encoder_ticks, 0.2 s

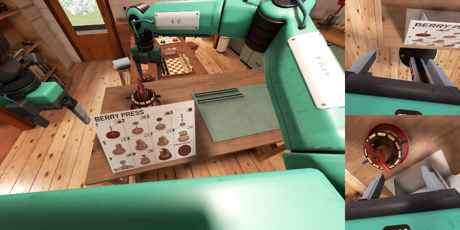R joints 112 5 -104 75 -66 84 81, 618 64 305, 0 1 -100, -27 -96 -1, 80. L joints 110 72 -80 137 -64 104 -110, 349 298 336, 0 -1 -100, 1 -100 1, 110. Torso joints 633. Base. Camera 130 -4 617, 61 -5 -79, -8 -100 0
3324,2109,862,2897,1302,3004,2970,80,3301,2868,1136,3611,1322,3233,797,110,633,0,0,2048

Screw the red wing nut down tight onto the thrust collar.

3347,2162,861,2964,1312,3007,2980,80,3302,2868,1136,3610,1322,3234,796,110,633,0,0,2048
